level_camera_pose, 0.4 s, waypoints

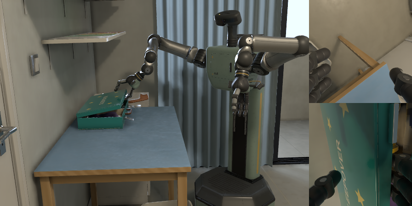R -231 431 2023, -76 65 0, 65 76 0, 53, tips 0 -36 144, 23 35 146, 0 35 146, -23 35 147. L 349 382 1366, -20 90 -39, -45 -44 -78, 81, tips 0 50 145, 23 -49 147, 0 -49 146, -23 -49 147. Base. Camera 1352, -1 24 97, 100 3 0
R442608756424565500565576500053t500500500i500500500m500500500r500500500 L587595591480590461455456422081t500500500i500500500m500500500r500500500 B500500500

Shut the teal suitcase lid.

R442612756428569500569572500053r500499500 L587595591480590461455456422082t500501500
